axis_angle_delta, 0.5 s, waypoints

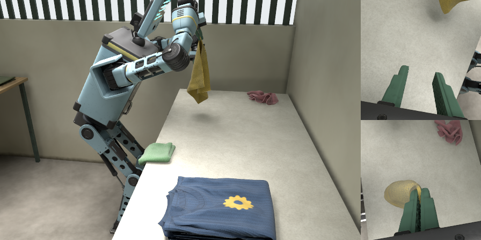R 454 -2 1269, 31 47 -83, 94 0 35, 3. L 429 352 1003, 17 -62 -76, -95 -31 3, 36. Base. Camera 554 -1647 1540, -11 90 -41, 99 12 0

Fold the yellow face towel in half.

right position: -0.7 -2.0 0.6; rotation: 0.01 1.00 0.01 1.8; gripper: 0.0
left position: 0.0 0.0 0.0
base: 0.0 0.0 0.0
